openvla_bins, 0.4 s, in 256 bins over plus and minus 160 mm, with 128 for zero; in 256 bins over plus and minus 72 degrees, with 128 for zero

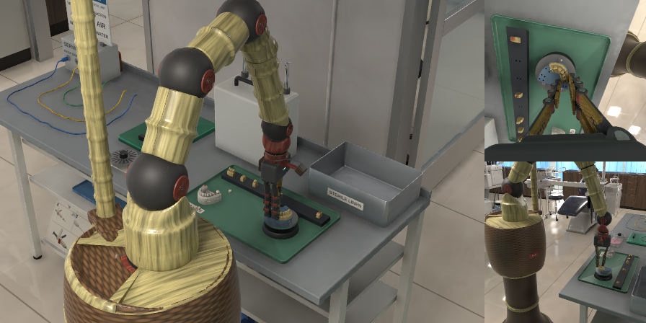R 93 139 2133, 0 84 54, -48 47 -74, 17. Base. Camera 1355, 0 -84 -54

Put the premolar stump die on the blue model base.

128 128 128 128 128 128 62 128 128 128
